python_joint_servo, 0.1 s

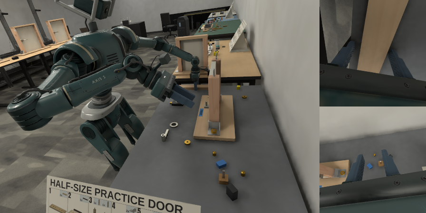R joints 66 76 -60 124 50 -59 50, 524 -309 1095, 81 7 -58, 9 -100 0, 38. L joints 54 66 -86 60 93 -59 -8, 418 553 754, 0 -1 -100, -1 -100 1, 74. Torso joints 426. Base. Camera 625 -840 1378, -32 82 -48, 95 29 -14
right.servo_j([1.149, 1.329, -1.050, 2.168, 0.872, -1.025, 0.865])
right.gripper.move(0.038)
left.servo_j([0.951, 1.157, -1.496, 1.055, 1.619, -1.021, -0.143])
left.gripper.move(0.074)
torso.move(0.426)
base.move(0.000, 0.000, 0.000)

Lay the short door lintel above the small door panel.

left.gripper.move(0.034)
